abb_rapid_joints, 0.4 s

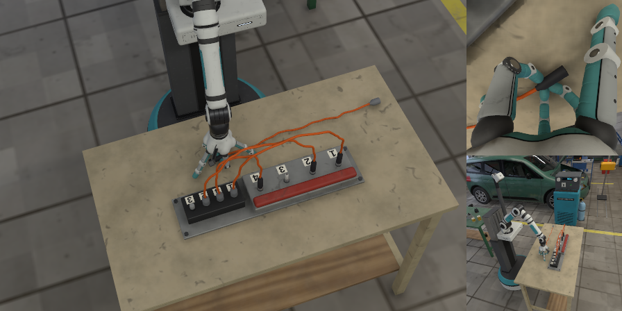R joints 8 40 106 -3 33 168, 574 -79 801, 1 -3 -100, -99 -12 0, 15, tips 0 -16 132, 104 -34 137, 9 13 132, -8 12 132, -110 -36 132. Torso joints 654. Base. Camera 1724 -279 2618, -53 11 -84, 28 96 -4
MoveAbsJ [7.9,40.0,105.9,-3.3,33.3,168.0], vmax, fine, tool0;
g_MoveTo 14.6;
Set_thumb [0.0,-15.8,132.1];
Set_index [103.7,-33.8,137.2];
Set_middle [8.8,13.1,132.2];
Set_ring [-8.1,11.9,131.8];
Set_little [-110.1,-35.6,131.5];
Set_torso [654.0];
Set_base [0.0,0.0,0.0];

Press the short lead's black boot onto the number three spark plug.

MoveAbsJ [7.9,39.9,105.9,-3.7,33.5,168.4], vmax, fine, tool0;
g_MoveTo 0.0;
Set_thumb [0.0,-7.3,126.6];
Set_index [100.2,-32.7,139.6];
Set_middle [5.8,6.5,127.7];
Set_ring [-5.6,6.3,128.2];
Set_little [-104.0,-33.5,136.6];
